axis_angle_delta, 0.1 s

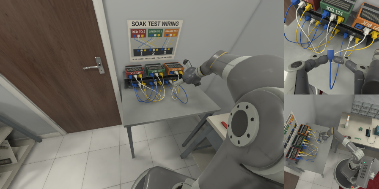R 635 121 172, 43 46 -78, 77 -63 5, 13, tips 0 -22 158, 30 126 156, 0 15 160, -30 123 159. Base. Head 17 41. Camera 37 206 559, 71 20 -67, 28 -96 1

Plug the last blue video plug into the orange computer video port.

position: 3.9 -0.6 -0.4; rotation: 0.01 -0.04 -1.00 8.5; gripper: 0.0; thumb: 0.0 1.9 -1.1; index: 0.0 0.0 0.0; middle: 0.0 -2.9 -2.0; ring: 0.0 0.0 0.0
base: 0.0 0.0 0.0
